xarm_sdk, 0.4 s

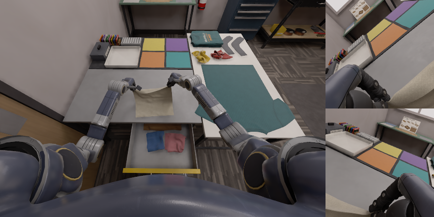R 626 -43 944, 12 39 -91, 98 11 17, 0, tips 16 38 125, 25 46 124, 7 49 126, -10 43 56, -22 42 51. L 618 210 905, 17 -1 -99, -98 5 -17, 0, tips 15 -41 125, 25 -50 126, 7 -50 125, -10 -43 56, -22 -42 51. Base. Head 0 60. Camera 101 0 1531, 50 0 -87, 0 -100 0
right.set_servo_cartesian([625.9, -43.3, 944.2, 169.3, -21.8, 100.3])
right.set_gripper_position(0)
right.move_thumb(15.5, 38.3, 125.1)
right.move_index(24.7, 46.3, 124.4)
right.move_middle(7.0, 48.7, 126.1)
right.move_ring(-10.0, 42.7, 56.0)
right.move_little(-21.8, 41.8, 51.1)
left.set_servo_cartesian([618.3, 210.2, 905.4, -170.4, 0.0, -92.8])
left.set_gripper_position(0)
left.move_thumb(15.1, -41.1, 124.9)
left.move_index(25.1, -50.3, 125.7)
left.move_middle(7.1, -49.9, 125.0)
left.move_ring(-10.0, -43.1, 55.7)
left.move_little(-21.9, -41.8, 50.7)
base.move(0.0, 0.0, 0.0)
head.move(0.1, 60.0)

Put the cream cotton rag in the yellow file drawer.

right.set_servo_cartesian([651.3, -42.9, 926.5, 169.1, -21.8, 100.3])
right.move_thumb(18.2, 64.5, 114.5)
right.move_index(19.5, 36.4, 119.4)
right.move_middle(4.5, 35.9, 118.2)
right.move_ring(-10.1, 43.0, 55.7)
right.move_little(-21.4, 41.8, 51.1)
left.set_servo_cartesian([642.7, 210.8, 887.4, -170.1, 0.1, -92.8])
left.move_thumb(18.1, -66.4, 113.4)
left.move_index(19.9, -36.8, 119.6)
left.move_middle(4.7, -40.2, 118.9)
left.move_ring(-10.1, -43.4, 55.6)
left.move_little(-21.4, -41.5, 50.9)
head.move(0.2, 60.0)
